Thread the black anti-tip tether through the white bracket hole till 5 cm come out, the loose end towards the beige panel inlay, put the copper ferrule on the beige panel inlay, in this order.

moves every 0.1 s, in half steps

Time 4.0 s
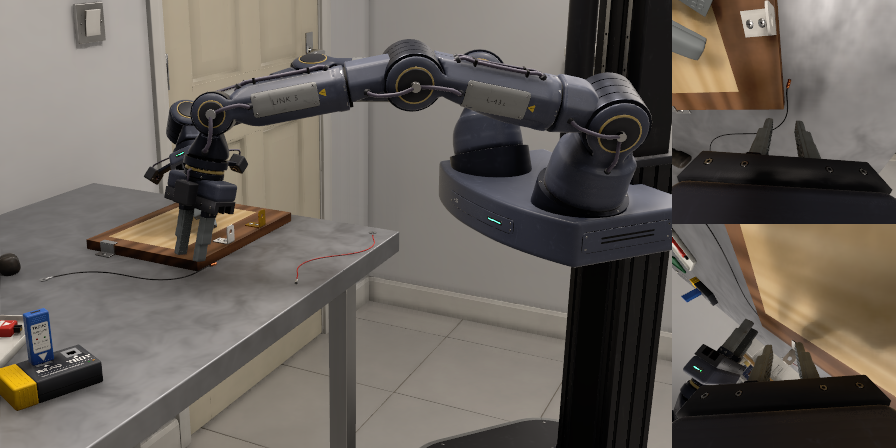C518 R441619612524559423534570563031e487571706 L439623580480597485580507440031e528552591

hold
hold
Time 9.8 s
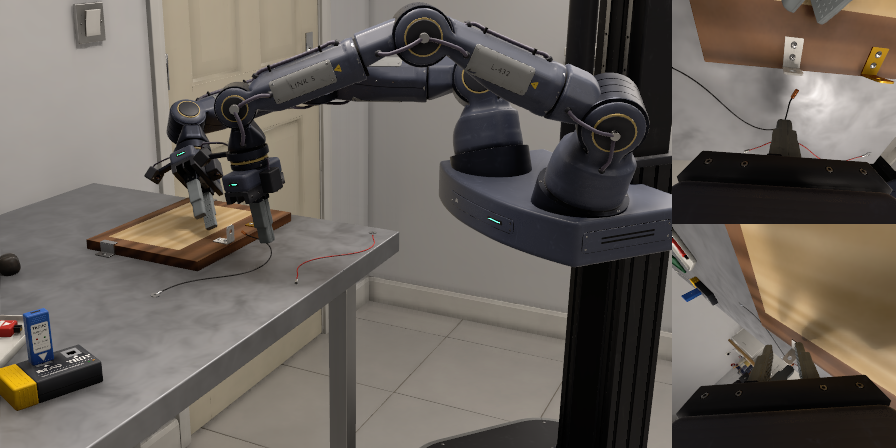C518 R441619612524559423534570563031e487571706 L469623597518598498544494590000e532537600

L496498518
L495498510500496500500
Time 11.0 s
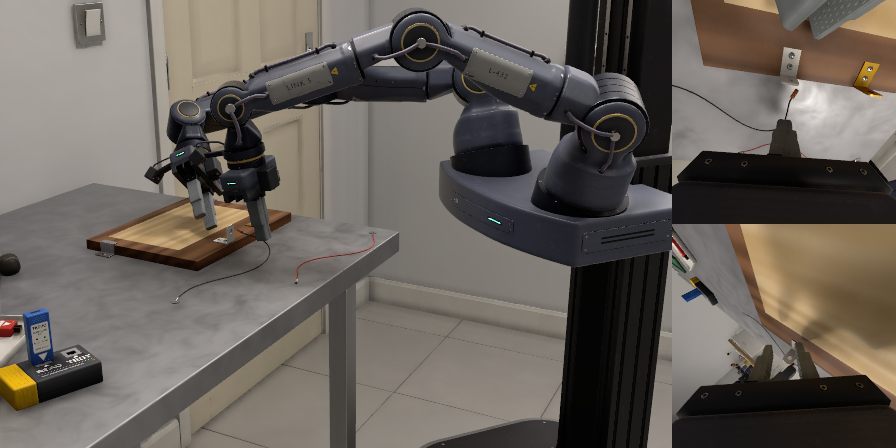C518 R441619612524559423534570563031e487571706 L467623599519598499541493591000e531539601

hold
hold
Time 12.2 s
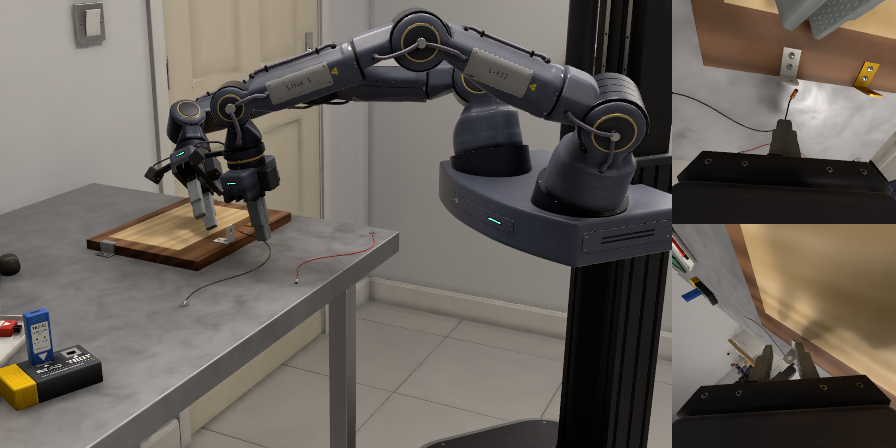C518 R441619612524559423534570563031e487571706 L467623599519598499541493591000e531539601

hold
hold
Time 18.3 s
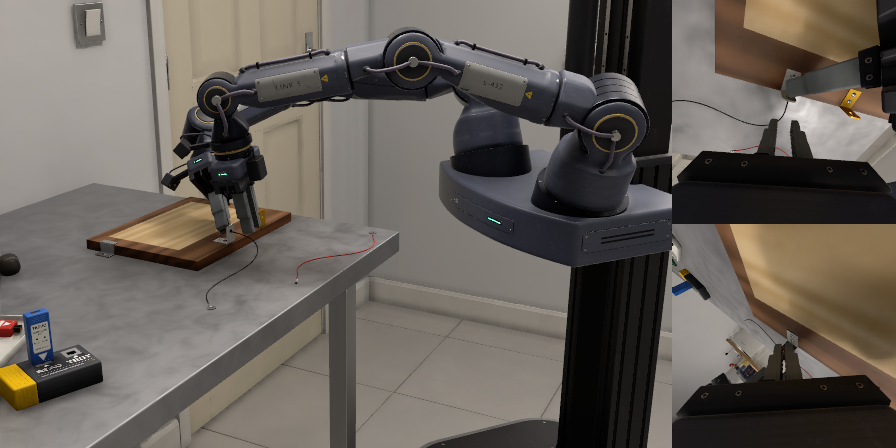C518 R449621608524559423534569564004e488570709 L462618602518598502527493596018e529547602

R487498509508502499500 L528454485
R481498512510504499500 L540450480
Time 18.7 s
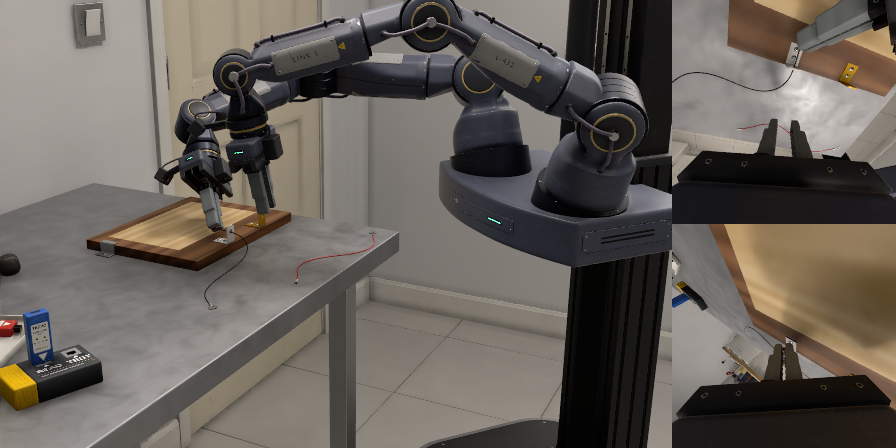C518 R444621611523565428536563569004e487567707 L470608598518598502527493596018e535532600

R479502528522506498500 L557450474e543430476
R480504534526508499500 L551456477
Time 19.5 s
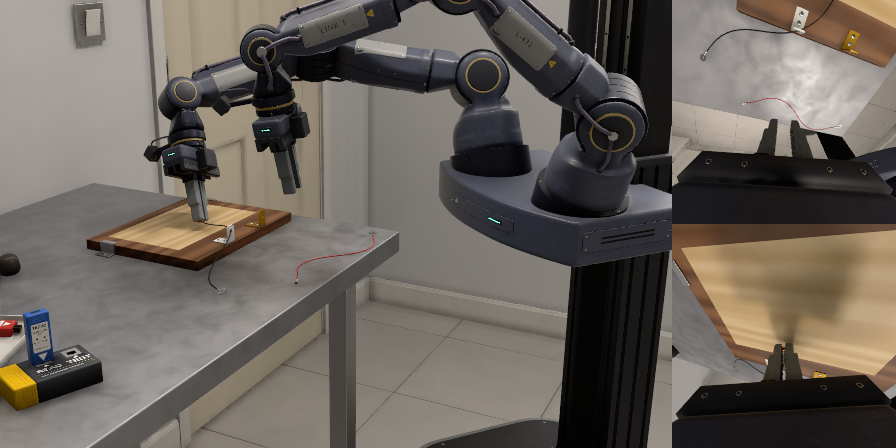C518 R436623628519587455544533583004e488557700 L480600594518598502527493596018e545517596

R488500555522502498500
R488502557522504498500
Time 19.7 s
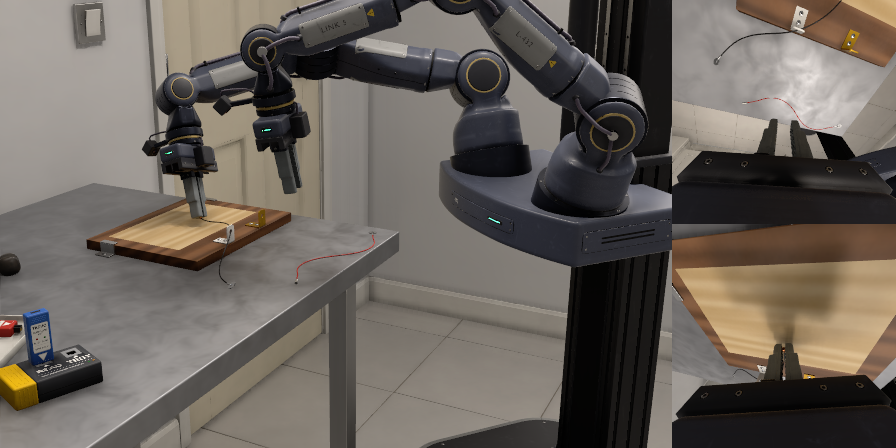C518 R434623633519590461545527585004e488556699 L480600594518598502527493596018e545517596

R488500555522504500500
R488500559522502500500e499502494
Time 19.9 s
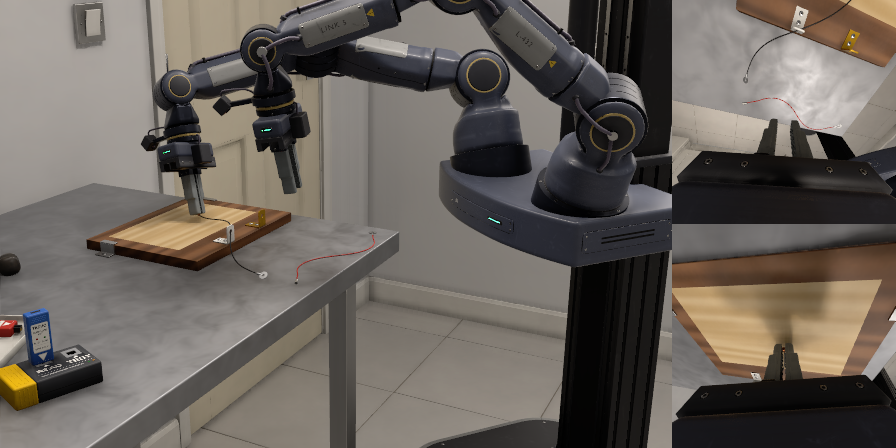C518 R433623639518593469547520586004e488555699 L480600594518598502527493596018e545517596

R490500557522500500500
R490502557522500498500
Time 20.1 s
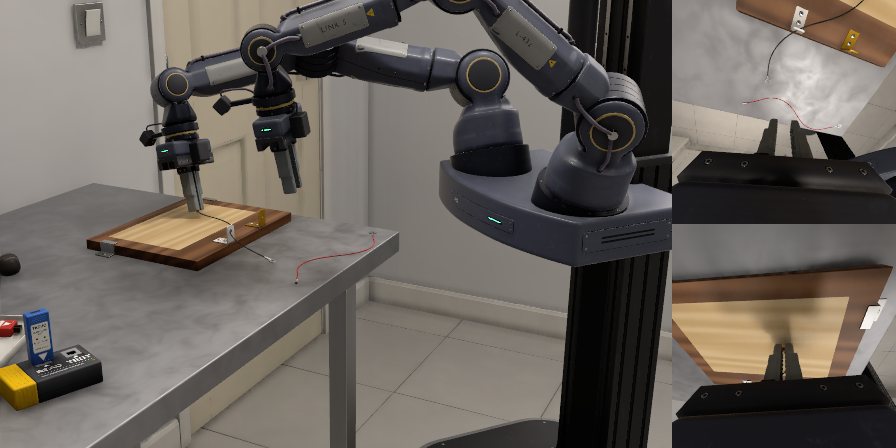C518 R431624646519595476547513587004e488555698 L480600594518598502527493596018e545517596

R490500553520500500500
R491500547518500500500
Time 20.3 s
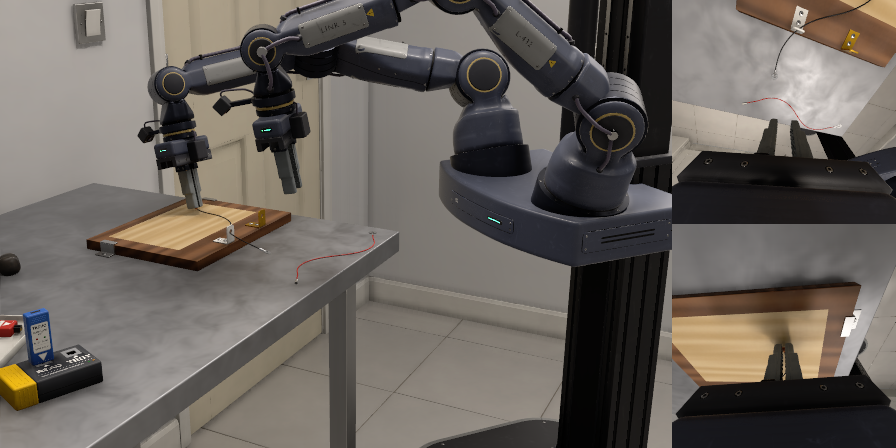C518 R430624651519597483547507588004e488555697 L480600594518598502527493596018e545517596

R494502542516502500500
R497504528512500499500
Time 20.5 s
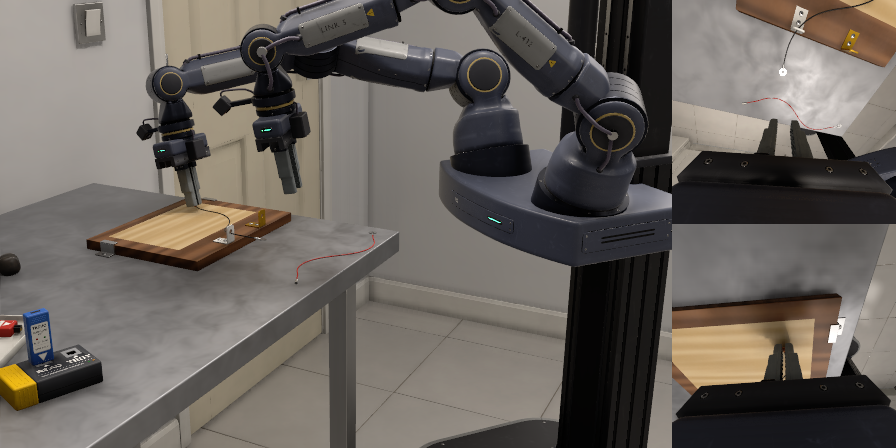C518 R429624655519597488548502588004e488555696 L480600594518598502527493596018e545517596

R498504518508500501500
R501502508
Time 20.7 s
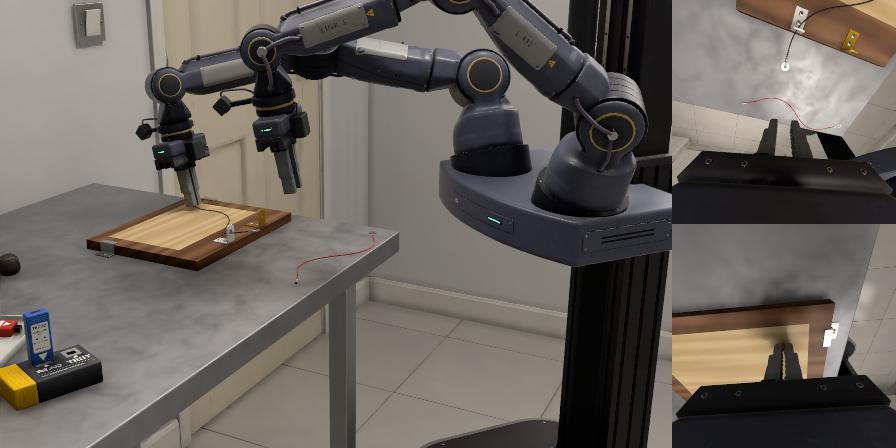C518 R428625657519598490547500588004e488555696 L480600594518598502527493596018e545517596

hold
hold
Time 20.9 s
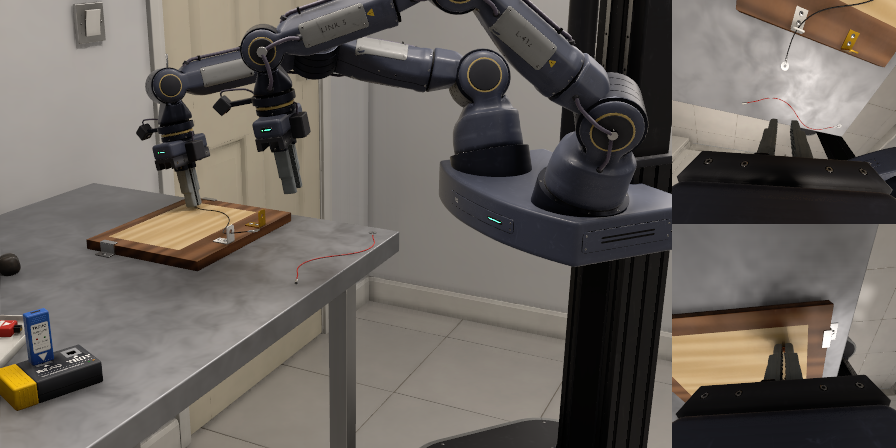C518 R429625657519598490547500588004e488555696 L480600594518598502527493596018e545517596

hold
hold
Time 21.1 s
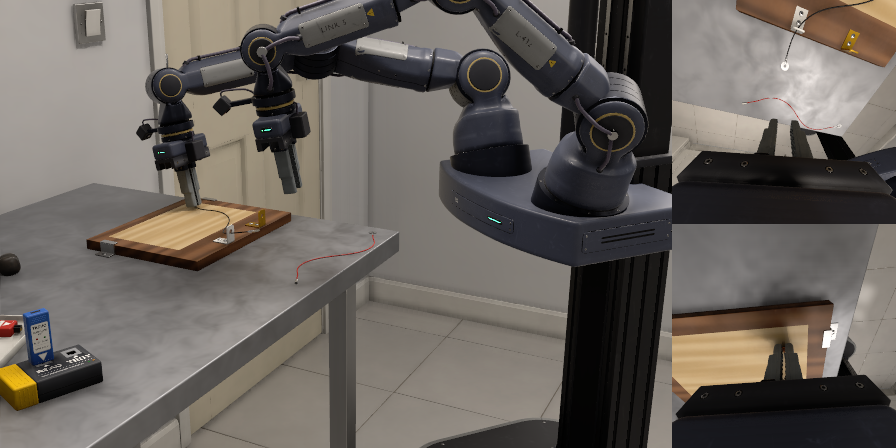C518 R429625657519598490547500588004e488555696 L480600594518598502527493596018e545517596

hold
R502498500502500500516
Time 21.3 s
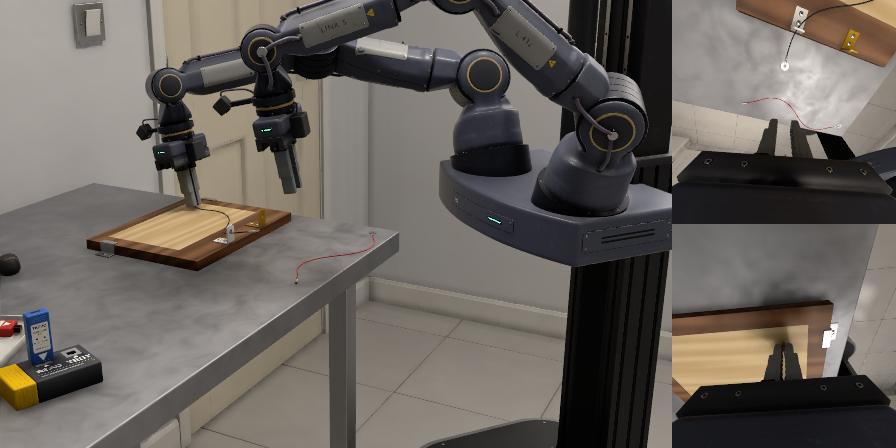C518 R428625657519598490547500588004e488555696 L480600594518598502527493596018e545517596

hold
hold
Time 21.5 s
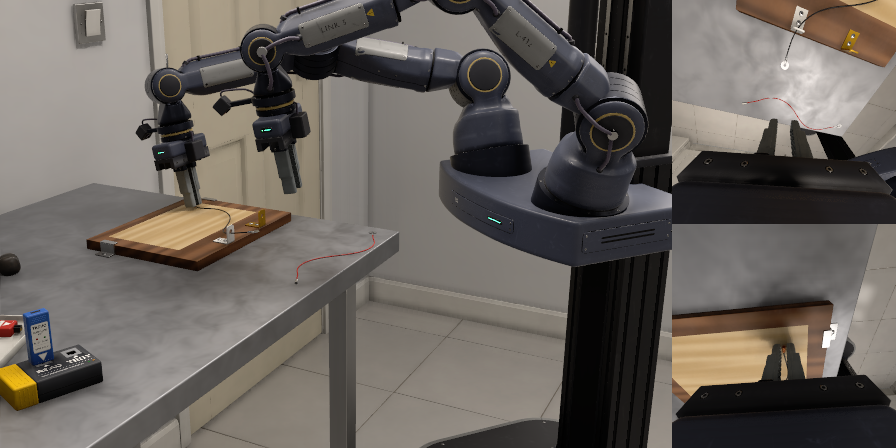C518 R428625657519598490547499588015e488555696 L480600594518598502527493596018e545517596

hold
hold
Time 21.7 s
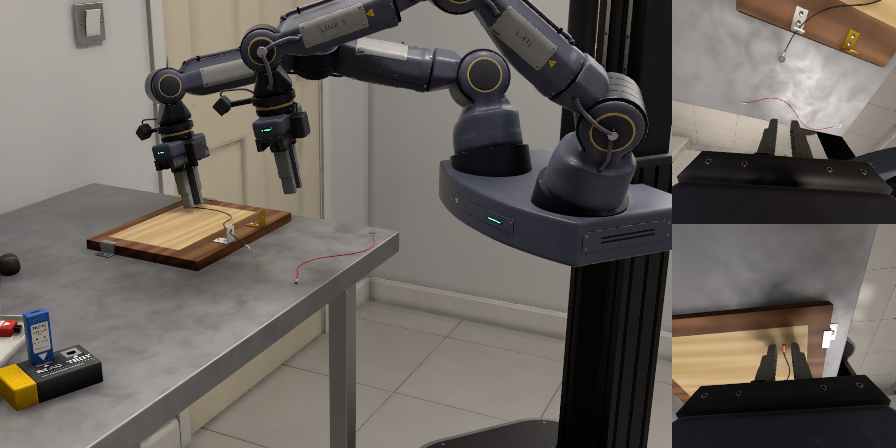C518 R428625657519598491547499588020e488555696 L480600594518598502527493596018e545517596

R502494498
R502488498
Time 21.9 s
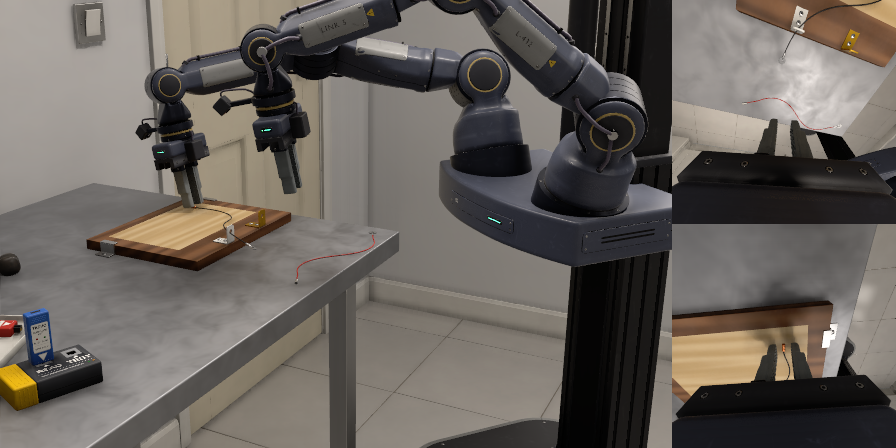C518 R428624657519598491547499588020e488555696 L480600594518598502527493596018e545517596

R502476500
R500464502
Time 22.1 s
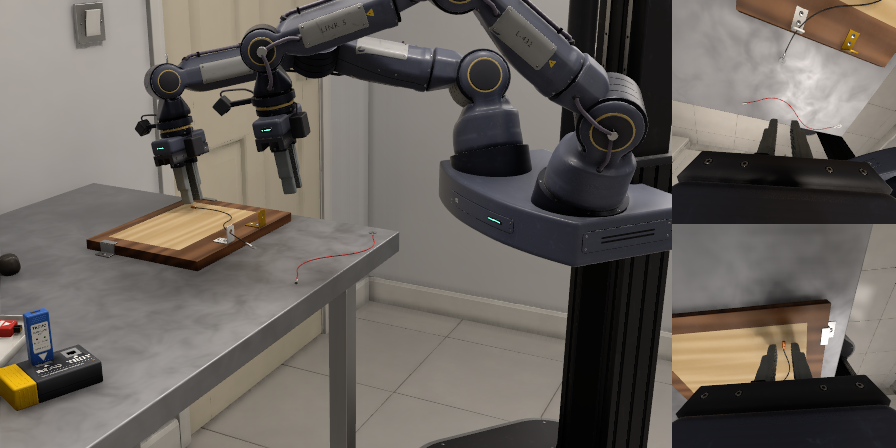C518 R428622657519598491547499588020e488554695 L480600594518598502527493596018e545517596

R498450502
R498440502
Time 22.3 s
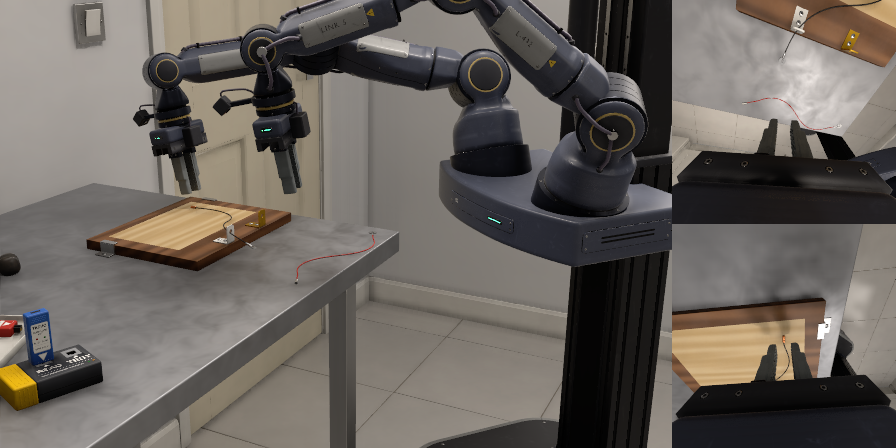C518 R427617657519598490547500588020e488553695 L480600594518598502527493596018e545517596

R500434502
R500430502
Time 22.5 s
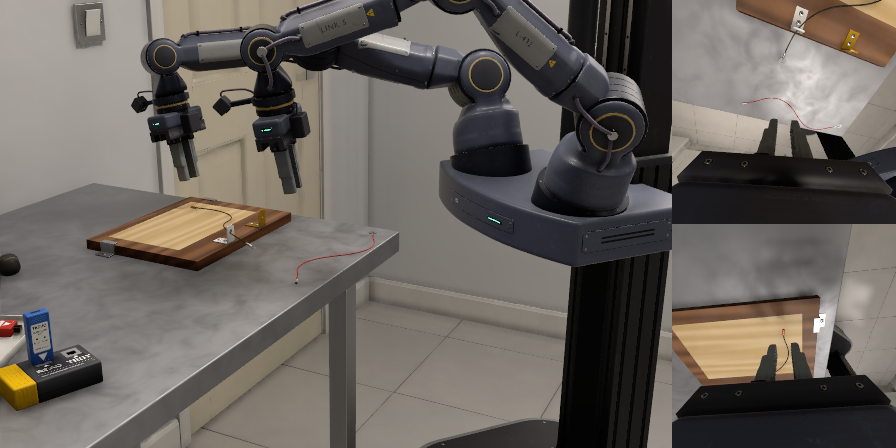C518 R427610658519598490547500588020e489550693 L480600594518598502527493596018e545517596

R500442502
R502462500
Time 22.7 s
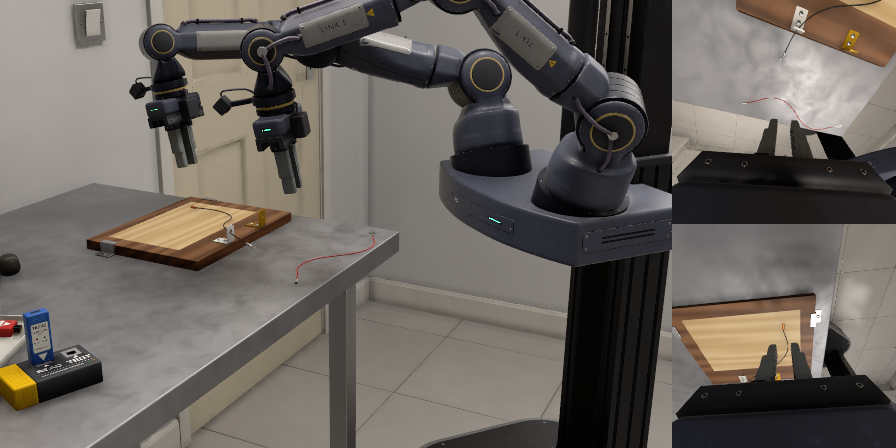C518 R426604658519598490547500588020e489549691 L480600594518598502527493596018e545517596

R504480500
hold
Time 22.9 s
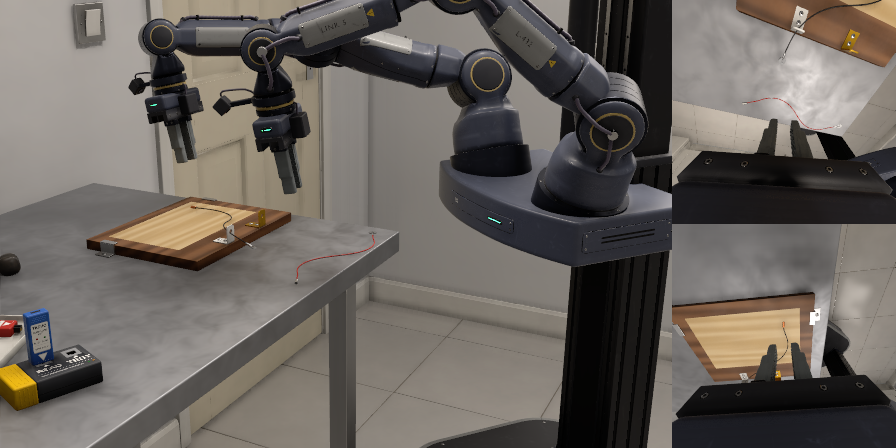C518 R426603658519598490547500588020e490548690 L480600594518598502527493596018e545517596

hold
hold
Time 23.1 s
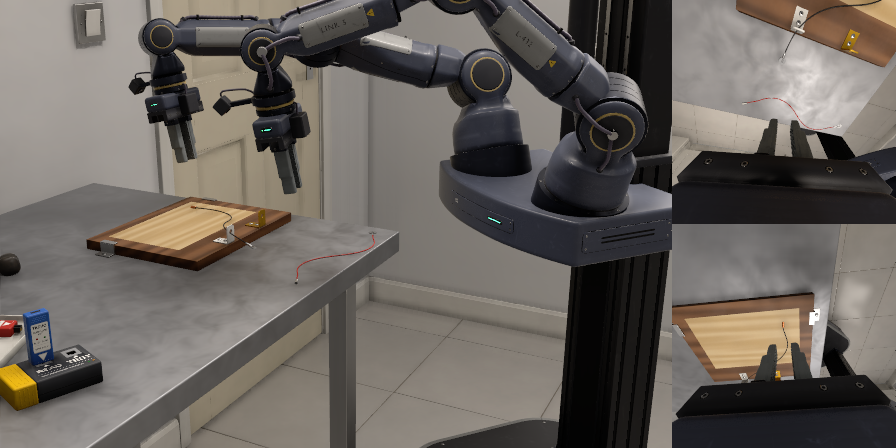C518 R426603658519598491547499588020e490548690 L480600594518598502527493596018e545517596

hold
R504498498
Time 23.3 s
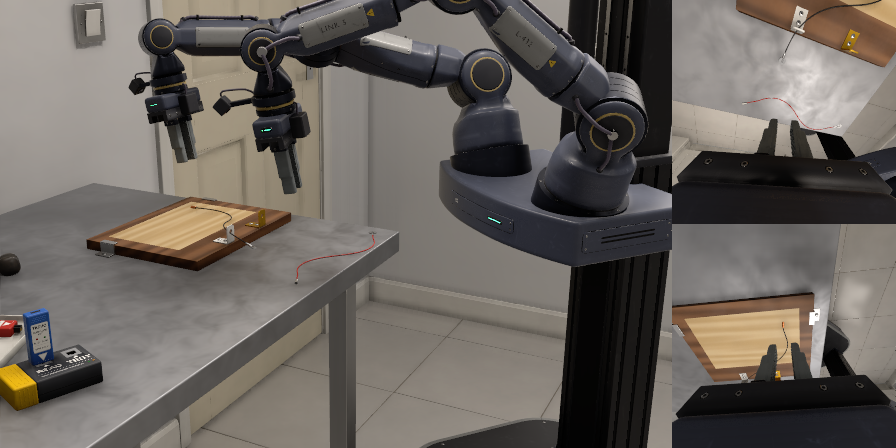C518 R426603658519598491547499588020e490548690 L480600594518598502527493596018e545517596

hold
hold
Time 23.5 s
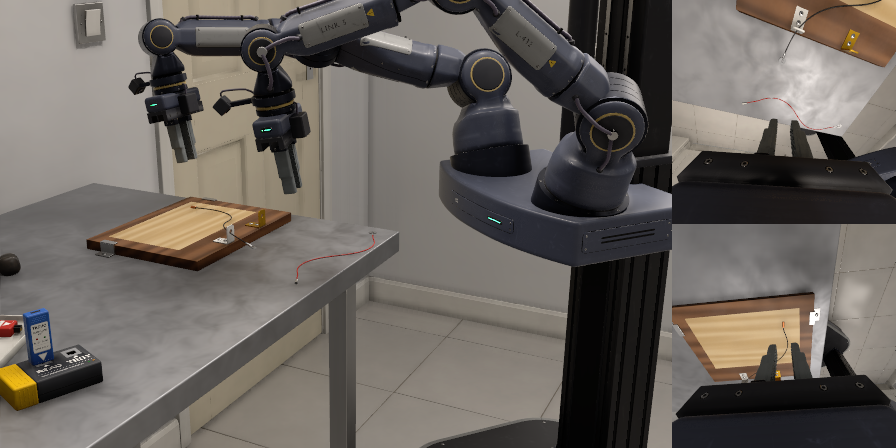C518 R426603658519598491547499588020e490548690 L480600594518598502527493596018e545517596

hold
hold
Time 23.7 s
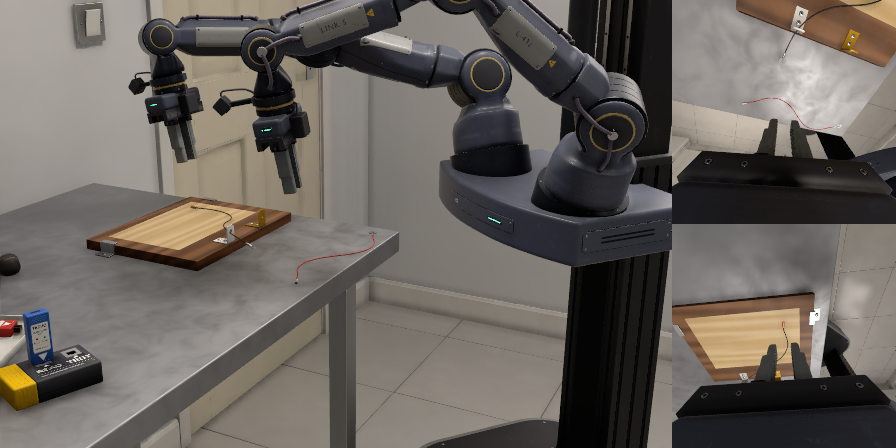C518 R426603658519598491547499588020e490548690 L480600594518598502527493596018e545517596

done
